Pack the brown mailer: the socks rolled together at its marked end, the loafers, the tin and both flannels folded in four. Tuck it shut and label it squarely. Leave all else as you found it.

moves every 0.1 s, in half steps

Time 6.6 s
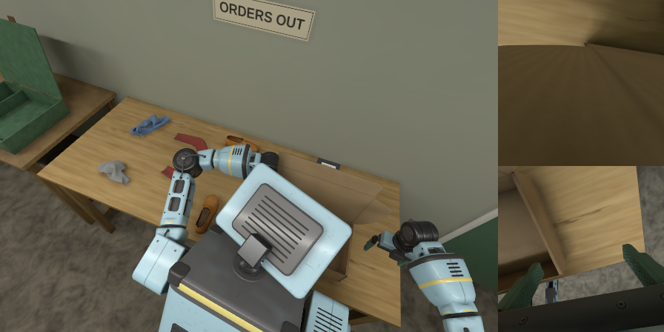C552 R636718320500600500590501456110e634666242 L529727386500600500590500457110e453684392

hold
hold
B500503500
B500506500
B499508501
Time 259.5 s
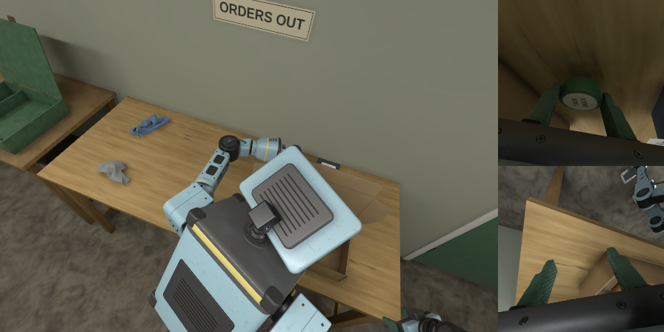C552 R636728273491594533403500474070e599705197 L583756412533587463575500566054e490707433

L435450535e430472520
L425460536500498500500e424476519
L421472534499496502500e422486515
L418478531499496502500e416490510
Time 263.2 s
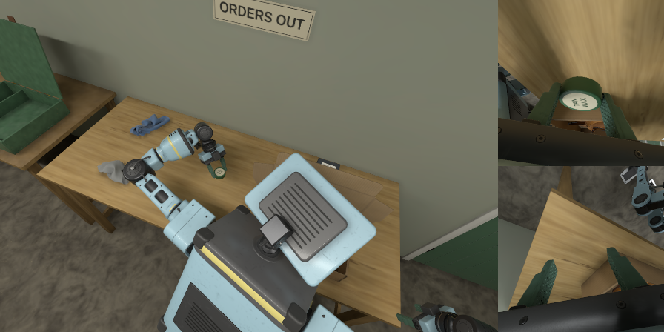C552 R649728277487594532407500463070e623705197 L480731414533587462576500565054e402703388

B496465533
B496464534
B496463535
B497463536
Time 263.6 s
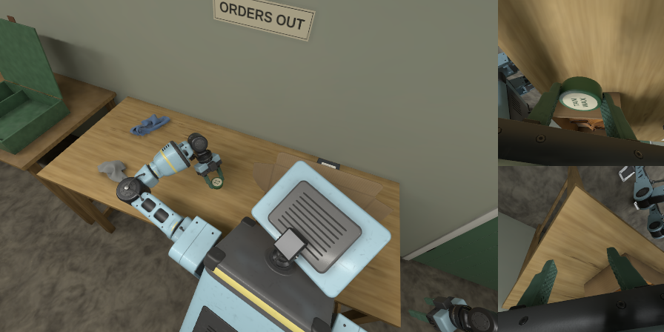C552 R662728281484594530412500453070e643705199 L478731398537587466568500573054e403703366

B497463536
B496463535
B496464534
B497466532
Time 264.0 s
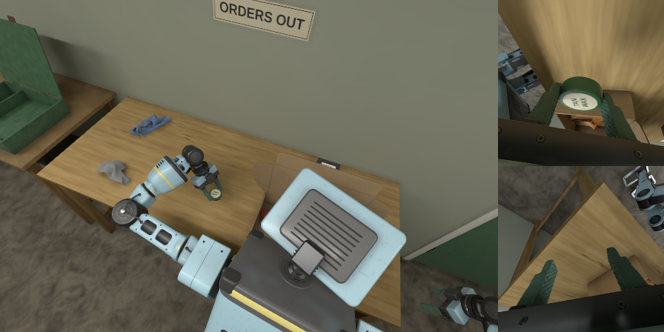C552 R672728287481594528417500444070e663705203 L477731386540587470560500580054e407703343

B497468531
B497470529
B497472526
B497475523
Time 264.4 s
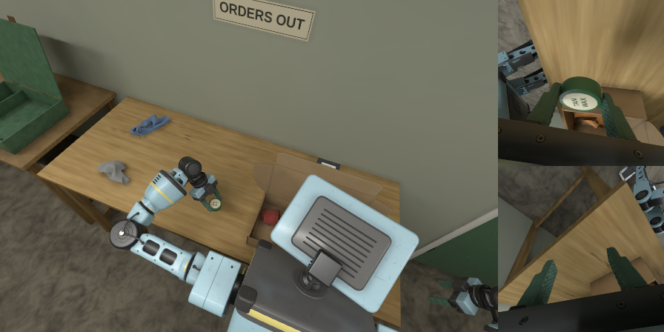C552 R681728293478594526422500437070e680705208 L478731373543587474553500585054e412703325

L500500500 B498479520
B498483517
B498487513
B499491509
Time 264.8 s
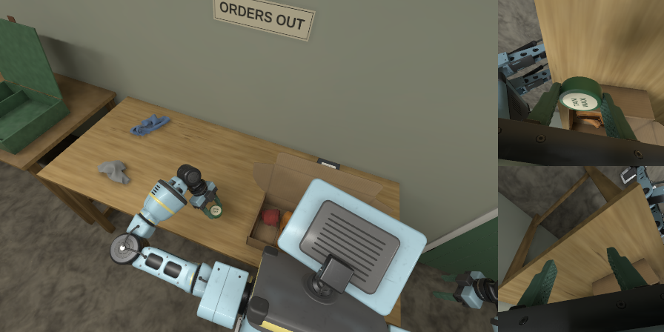C552 R687728297477594525427500432070e689705212 L480731364544587476547500588054e416703315

B500495505
hold
hold
hold
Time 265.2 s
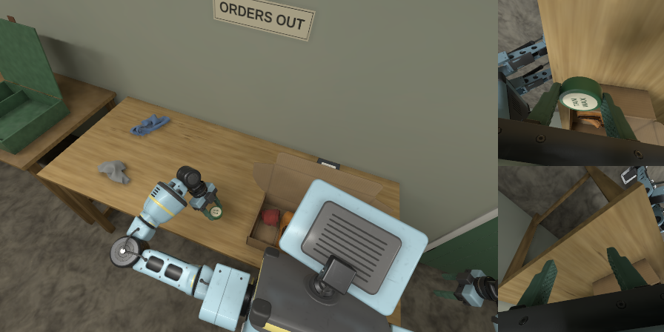C552 R688728298476594525427500432070e691705213 L480731364544587477547500588054e416703313

hold
hold
hold
hold
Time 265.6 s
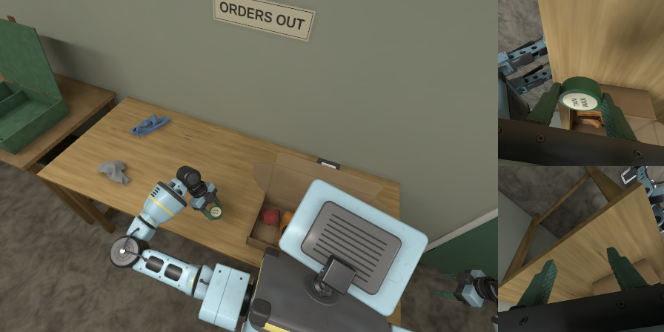C552 R688728298477594525427500432070e691705213 L480731364544587477547500588054e416703313

L520500492500506500500
L543500483500510500500
L562500477500516500500
L576500470500520500500
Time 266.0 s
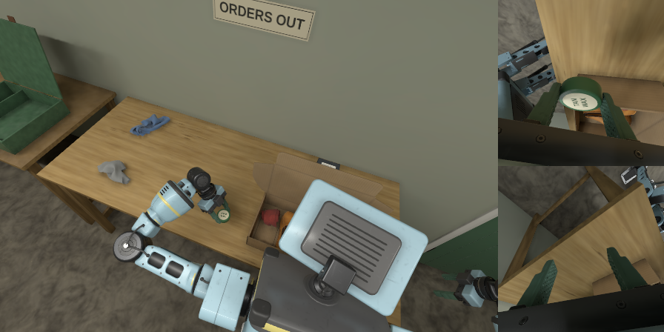C552 R688728298477594525427500432070e691705213 L490731359541587473555500584054e418702317

L583500467500522500500
L581500466498522499500
L582500469499522497500
L582500469501522498500
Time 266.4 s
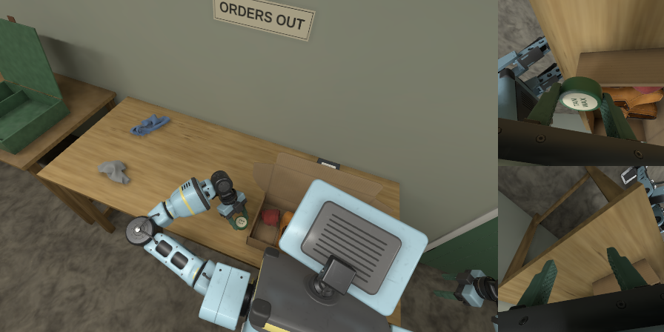C552 R688728298477594525427500432070e691705213 L509731352536587466568500573054e424701330

L583500467500520500500e546488568
L582500469498520499500e550482568
L580500467498522499500e559488567
L580500467500522500500
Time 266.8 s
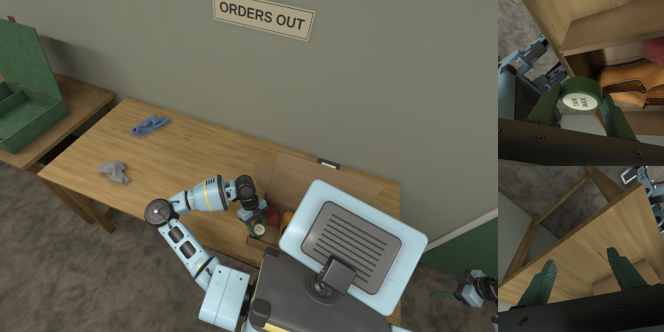C552 R688728298477594525427500432070e691705213 L527731345530587460580501561054e436699345

L582498469501522498500
L582500469501522498500
L582502469498520499500
L582502471498520499500e593490551
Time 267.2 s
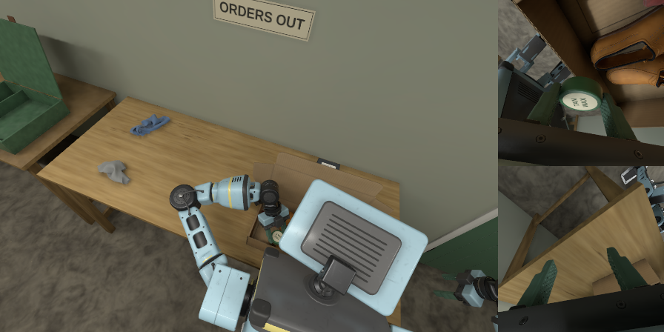C552 R688728298477594525427500432070e691705213 L545732338523586455589501547054e454697360

L584502473500518500500e598488545
L583502474501516498500e596492536
L583504474501516498500e596492529
L582504476500514500500
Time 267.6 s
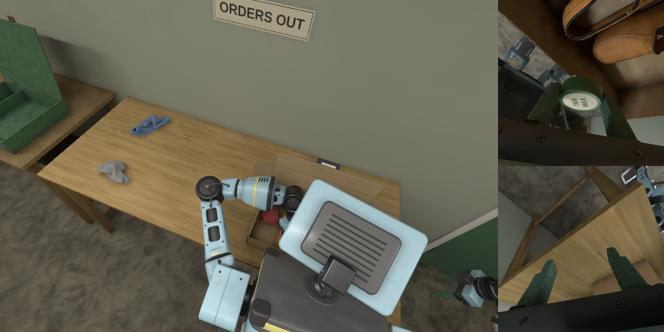C552 R688728298477594525427500432070e691705213 L564733332517587453594500534054e476695368

L583504477500514500500
L585506478499514497500
L585508478499514497500
L582506479500512500500
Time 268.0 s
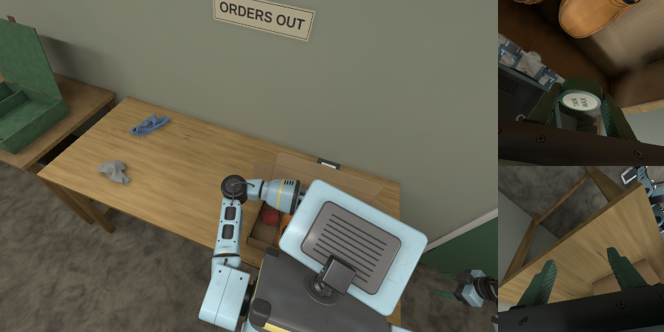C552 R688728298477594525427500432070e691705213 L583734328512586451597500524054e499696371

L577506480500512500500
L567504483501510498500e577496487
L552504487501508498500e557496488
L536502490500506500500e541498489
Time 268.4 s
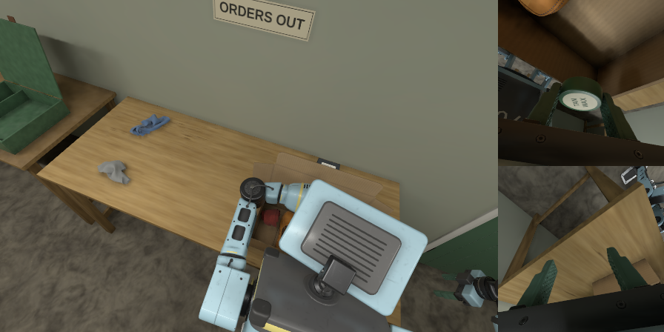C552 R688728298477594525427500432070e691705213 L596735324508587451599500517054e516695368

L518502495e521502495
L506500499e504496498
L500500500
hold
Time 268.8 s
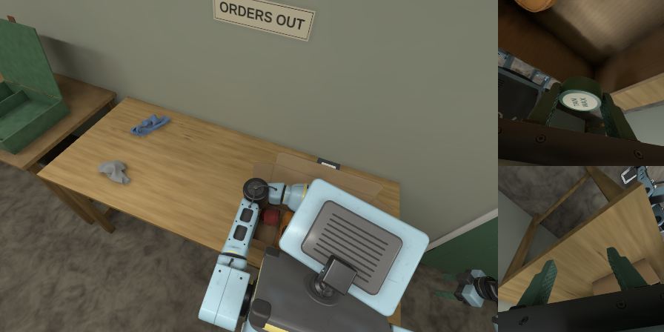C552 R688728298477594525427500432070e691704213 L598735324508587451599500516054e519695367

hold
hold
L500512500
L500526500
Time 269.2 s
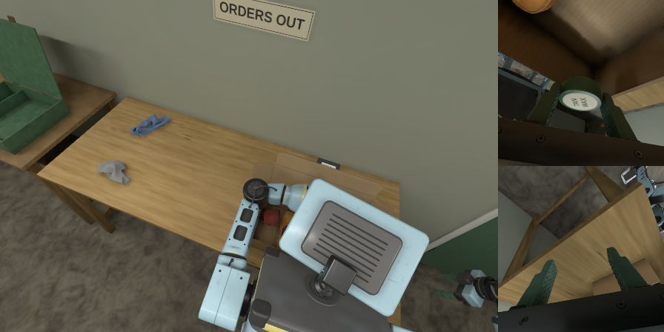C552 R688728298477594525427500432070e691704213 L598737324508587451599501516054e519696367

L500540500
L500550500
L500554500
L500554500501500498500
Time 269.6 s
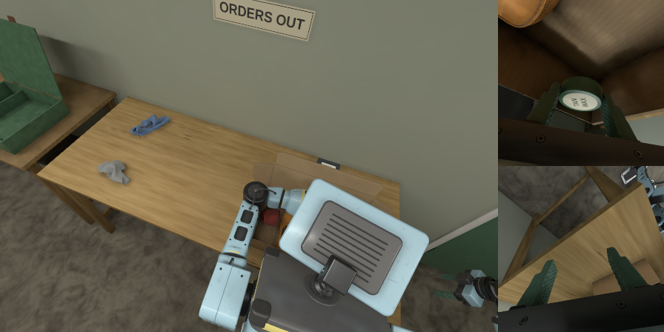C552 R688728298477594525427500432070e691704213 L598748324508587450599500516054e519702368

L500554500
L500554500
L500550500
L498544499e500520500
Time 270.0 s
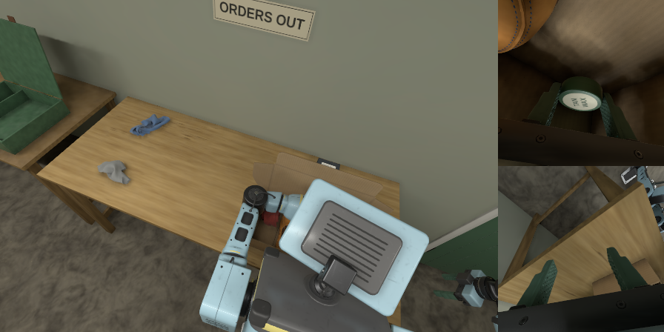C552 R688728298477594525427500432070e691704213 L598759324508587451599500516054e518708368

L500534500e500514500
L500522500e500510500
L500510500e500504500
hold
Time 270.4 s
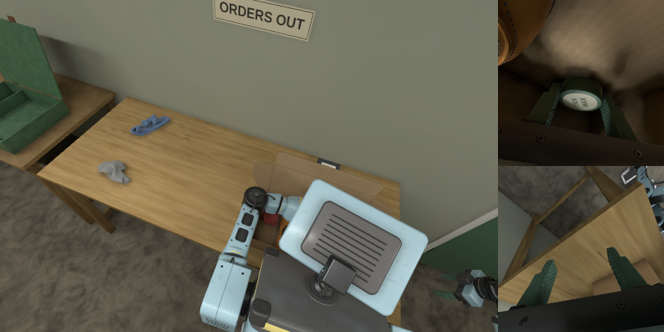C552 R688728298477594525427500432070e691705213 L598764324508587451599500516054e518711368

hold
L500500500500500500512
hold
hold
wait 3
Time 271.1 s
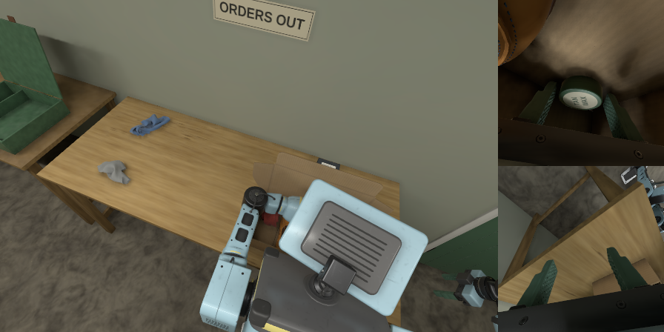C552 R688728298477594525427500432070e691705213 L598764324508587451599500516066e518711368

L500478500
L500452500
L500426500
L499410502e499448502
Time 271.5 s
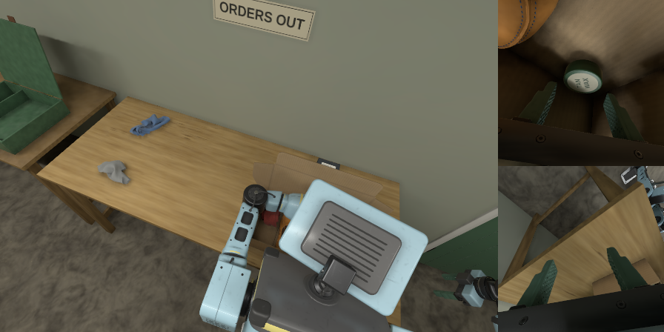C552 R688728298477594525427500432070e691705213 L598754324508587451599500516066e518706368

L495406504e497446501
L488410507500504500500e494450498
L472434512504516501500
L458460520510528500500
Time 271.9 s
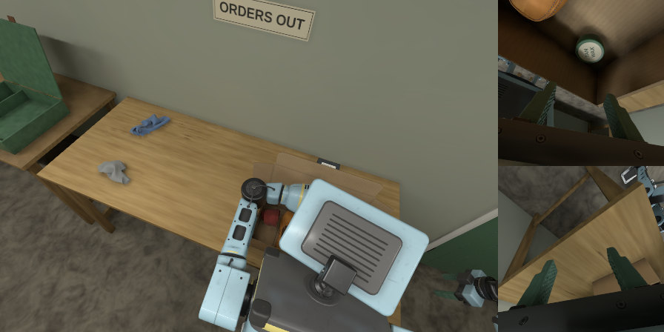C552 R688727298477594525427500432070e691704213 L594735325506588452599499511066e516695368

L450476524513532499500
L448478527513532499500
L445480528513532499500
L442482528513532499500
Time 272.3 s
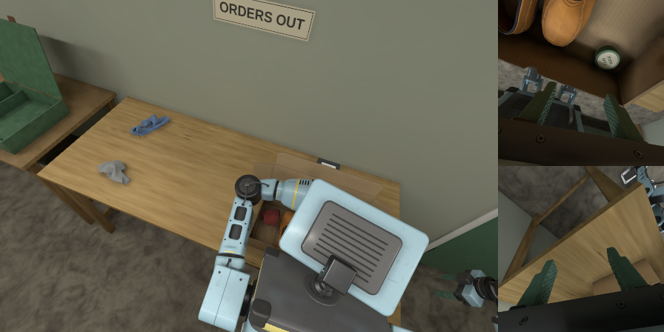C552 R688728298476594525427500432070e691704213 L583730331496592461599499486066e511691369

L442484528514532497500
L442488528513530495500
L438492528514530493500
L436494527515528488500e434490501
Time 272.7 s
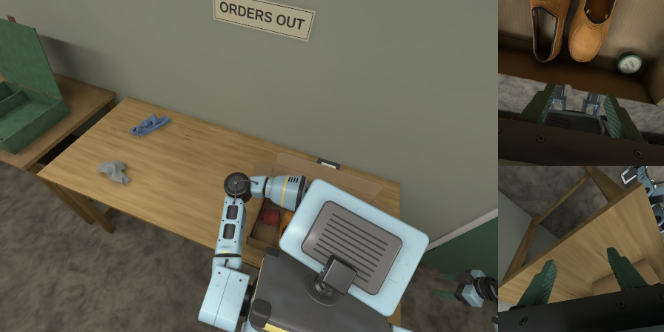C552 R688728298476594525427500432070e691704213 L569727337492596473593497463066e500690370

L438496528513528487500
L436496529513530487500
L436496529515528488500
L436496527515528488500
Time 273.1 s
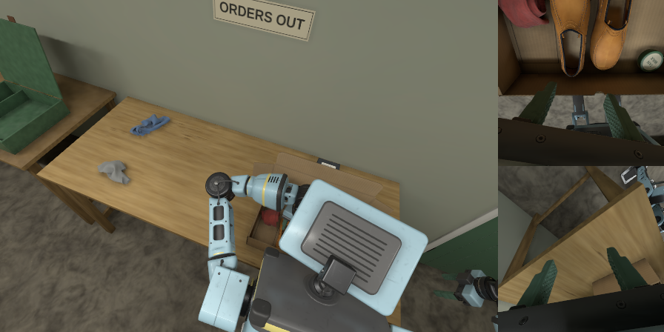C552 R688728298476594525427500432070e691705213 L555727343497599485582494443066e484690369

L439496526513528487500
L438496528513528487500
L438496528513530487500
L438496528515530488500
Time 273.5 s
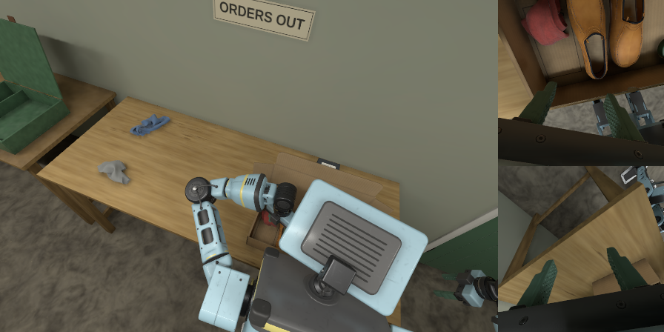C552 R688728298476594525427500432070e691705213 L541726349505600496566493425066e466693365

L439496526515528488500
L439494526512528489500e416510457
L439494526512528489500
L439494526515528488500
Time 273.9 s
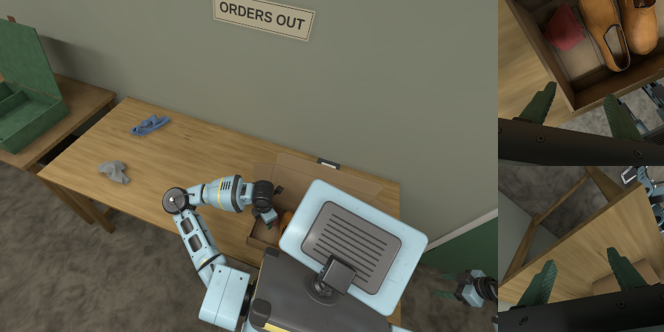C552 R688728298476594525427500432070e691705213 L527724355514599504548497412066e447696355

L438494528515530488500
L439494526513530487500
L439494526513528487500
L439494526515528486500
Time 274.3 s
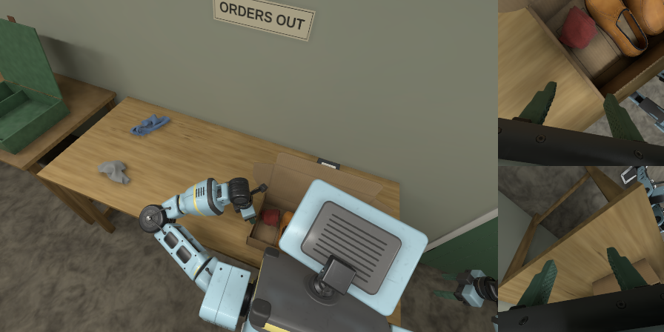C552 R688728298476594525427500432070e691705213 L515723360524597510530502405066e430700339

L438494523516530487500
L438494523515528488500
L444494522512526489500
L452496521511524491500
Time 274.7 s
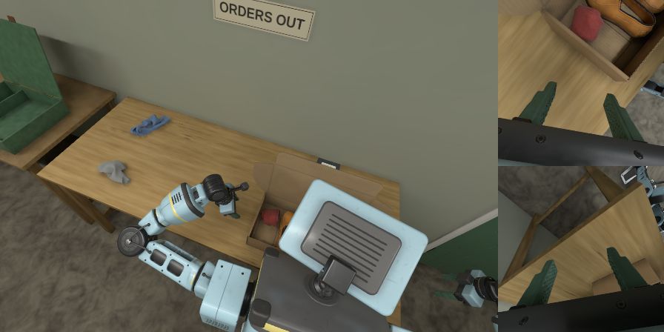C552 R688728298476594525427500432070e691705213 L500722366537592514507512401066e419701321

L463496516510518492500
L473498511506514495500
L486498507504508498500
L496500502
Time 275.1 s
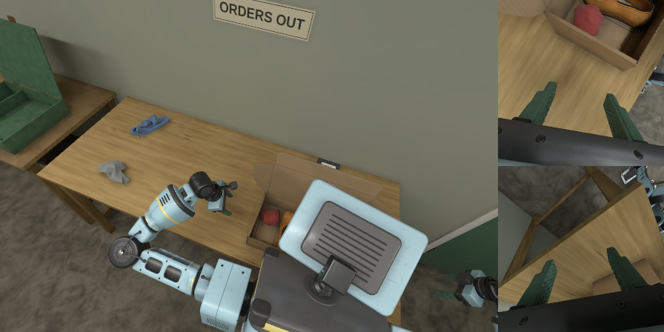C552 R688728298477594525427500432070e691705213 L494721369543589515497518402066e416700314

hold
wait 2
B500501500
B500503500
B500504500
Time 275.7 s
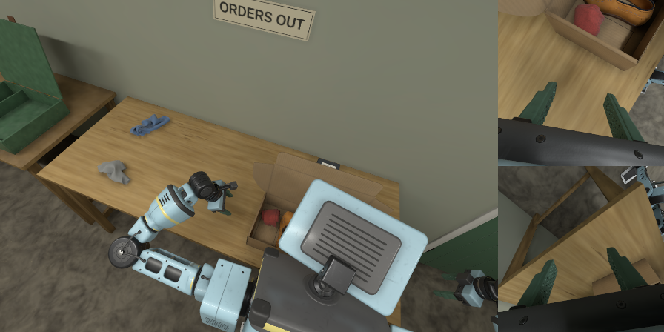C552 R688728298476594525427500432070e690705213 L494721369542589515497518402066e416700314

B500506500
B500508499
B500510499
B500511500
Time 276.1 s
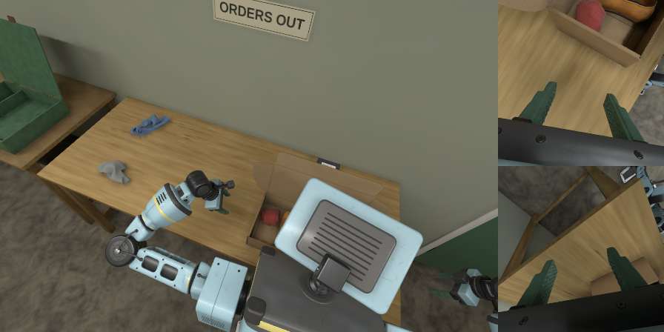C552 R684728299477594525427500432070e687705214 L491721370543589515497518402066e413700315

B500513500
B501515499
B501516499
B500518500
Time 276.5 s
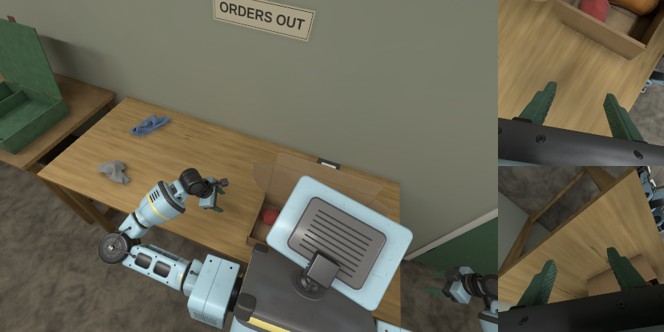C552 R678728301477594525427500432070e681705216 L485721372543589515497518402066e407700317

B500520500
B500521499
B500522499
B500524499
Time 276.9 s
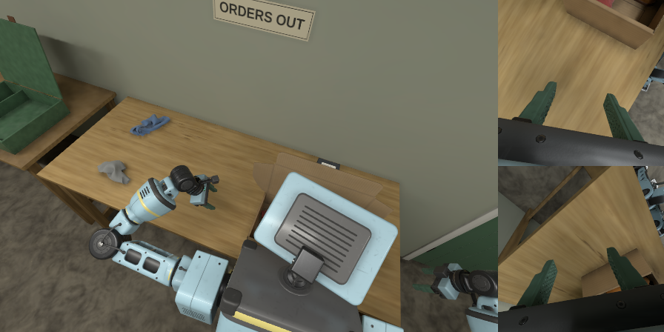C552 R671728303477594525427500432070e672705218 L477721374543589515497518402066e398700320

B501525499
B501527499
B501528499
B500529499
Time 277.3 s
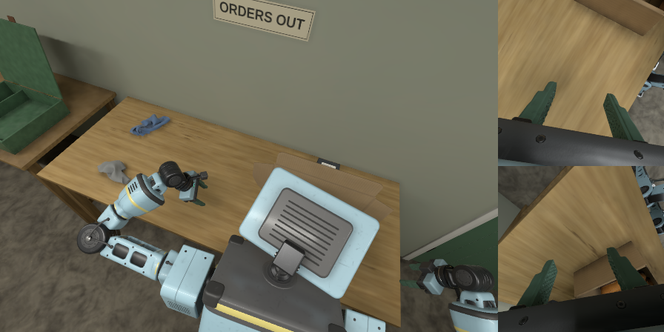C552 R658728307477594525427500432070e661705222 L465721379543589515496518402066e387700324

B500530499
B500532498
B501533498
B501534499
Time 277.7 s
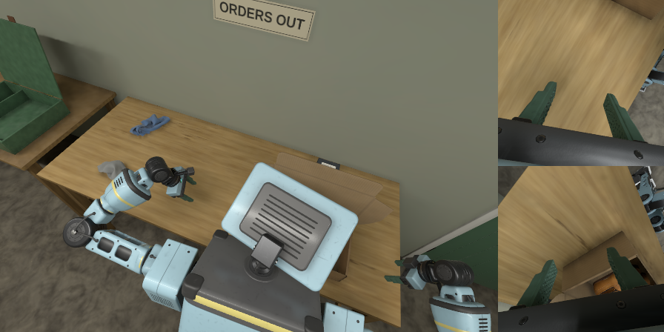C552 R645728310477594525426500433070e647705225 L452721383543589514496518402066e374700329

B501534499
B500535499
B500536499
L498500499 B501537498
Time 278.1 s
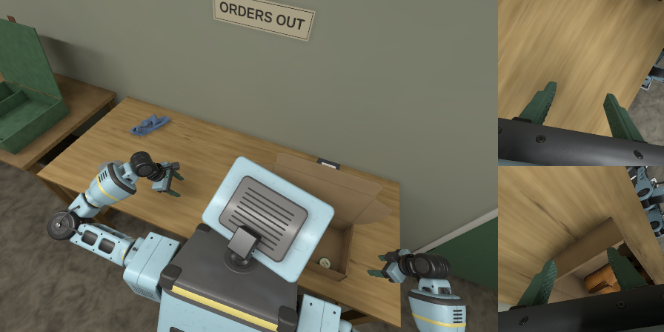C552 R631728315477594525426500433070e632705230 L438721388543589514496518402066e359700335

B501538498
B500538499
B500538499
B501539498
